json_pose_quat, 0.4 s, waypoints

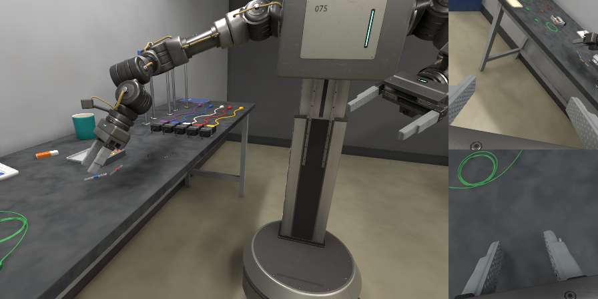R 567 -584 862, 55 -34 -77, -52 -85 0, 50. L 468 61 1021, 49 -74 -47, -73 -64 24, 110. Camera 1012 -88 1128, -89 -27 -35, -30 95 2
{"right": {"position": [0.567, -0.584, 0.862], "rotation": [0.094, 0.904, -0.256, 0.329], "gripper": 0.050}, "left": {"position": [0.468, 0.061, 1.021], "rotation": [0.303, 0.803, -0.300, 0.417], "gripper": 0.110}}

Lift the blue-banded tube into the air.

{"right": {"position": [0.523, -0.616, 0.858], "rotation": [0.096, 0.903, -0.260, 0.328]}, "left": {"position": [0.467, 0.060, 1.021]}}
